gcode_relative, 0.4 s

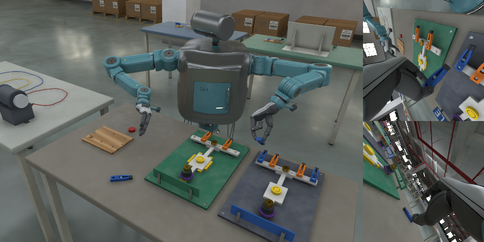R 535 -292 107, 70 -8 -71, 68 37 63, 29, tips 15 17 124, 15 77 125, 6 44 74. L 588 191 162, 72 -7 -69, 37 88 29, 8, tips 19 -31 124, 17 -61 125, 6 -45 62. Base. Camera 1495 -26 748, -86 -9 -51, -11 99 2

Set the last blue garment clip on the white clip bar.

T1 G91 G1 X0.0 Y0.0 Z0.0 A0.0 B0.0 C0.0 S28.6
T2 G91 G1 X0.0 Y0.0 Z0.0 A0.0 B0.0 C0.0 S0.0
M100 (base) 0.8 -26.5 4.4
